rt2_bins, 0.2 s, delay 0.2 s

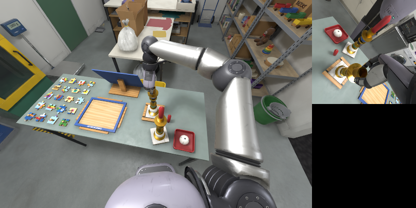R 488 -23 260, 27 -8 -96, -92 27 -28, 16, tips 12 19 104, 13 59 105, 6 37 54, -8 34 49. Base. Head -5 57. Camera 121 -8 680, 55 -5 -83, -9 -100 0

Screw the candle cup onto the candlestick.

0 129 128 128 129 128 43 250 128 128 128 128 128 128 128 128 128 128 128 128 128 128 128 128 128
